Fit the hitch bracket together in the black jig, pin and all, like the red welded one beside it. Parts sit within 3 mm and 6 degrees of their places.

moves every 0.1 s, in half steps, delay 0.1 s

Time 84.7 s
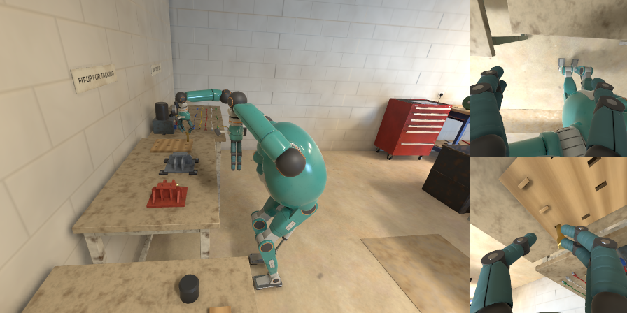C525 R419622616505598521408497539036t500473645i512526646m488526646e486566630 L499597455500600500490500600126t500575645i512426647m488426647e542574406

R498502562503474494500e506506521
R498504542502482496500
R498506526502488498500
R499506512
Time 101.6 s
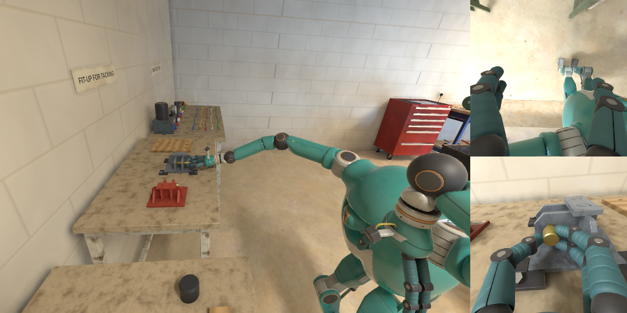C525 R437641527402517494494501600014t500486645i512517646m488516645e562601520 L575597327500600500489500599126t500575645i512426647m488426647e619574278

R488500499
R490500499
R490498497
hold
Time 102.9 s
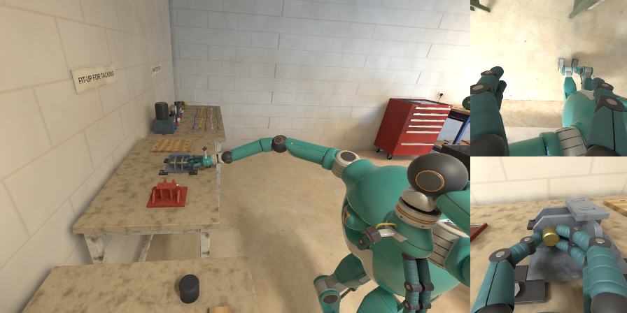C525 R434641526402517494494501600019t500483645i512519646m488518646e560603517 L575597327500600500489500599126t500575645i512426647m488426647e619574278

R502500500m500501500
R516500502i500502500e511484513
R532500503t500496500i500504500m500503500
R544494504t500486500i500514500m500514500
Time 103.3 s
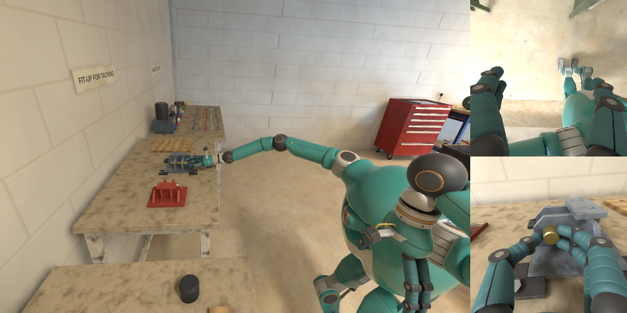C525 R438641526402517494494501600022t500482645i512521646m488520646e563600520 L575597327500600500489500599126t500575645i512426647m488426647e619574278

R552484505t500485500i500512500m500514500
R560464506t500488500m500510500
R566448506i500503500
R566440506
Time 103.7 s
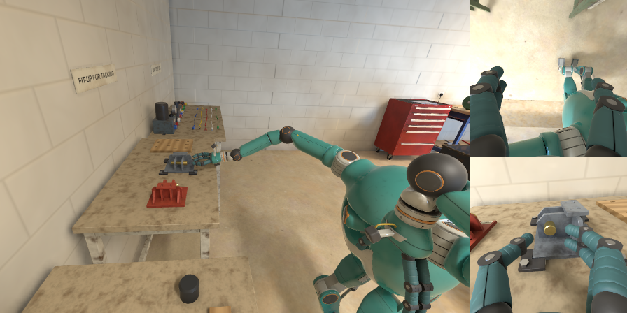C525 R450633528402517494494501600048t500467645i512533646m488532646e575591531 L575597327500600500489500599126t500575645i512426647m488426647e619574278

R562444506
R548458505
R532472503
R516486500
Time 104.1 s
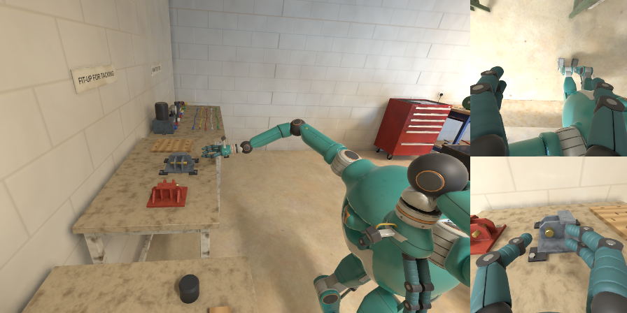C525 R461624529402517494494501600049t500466645i512533646m488533646e587585537 L575597327500600500489500599126t500575645i512426647m488426647e619574278

hold
hold
R498500502
hold
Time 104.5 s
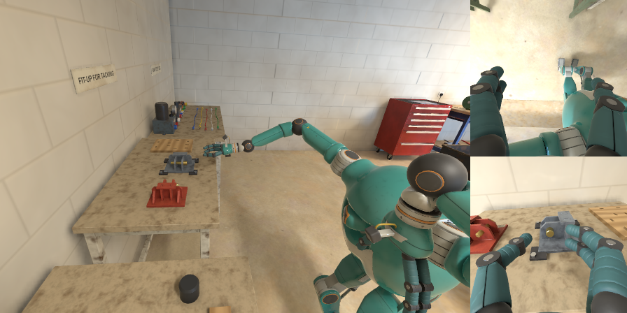C525 R462623529402517494494501600049t500466645i512533646m488533646e588585538 L575597327500600500489500599126t500575645i512426647m488426647e619574278

hold
hold
hold
hold
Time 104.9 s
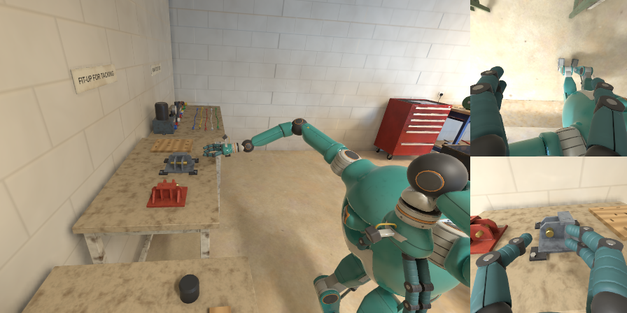C525 R462623529402517494494501600049t500466645i512533646m488533646e588585537 L575597327500600500489500599126t500575645i512426647m488426647e619574278

hold
hold
hold
hold
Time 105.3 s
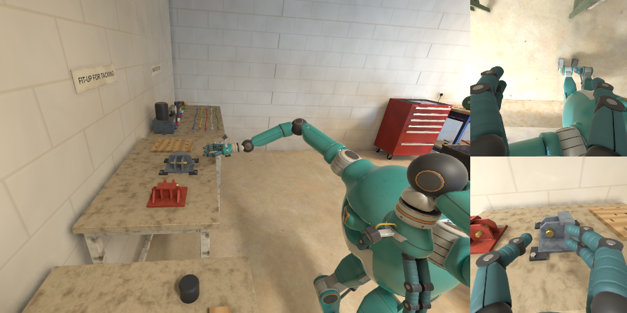C525 R462623529402517494494501600049t500466645i512533646m488533646e588585537 L575597327500600500489500599126t500575645i512426647m488426647e619574278

done
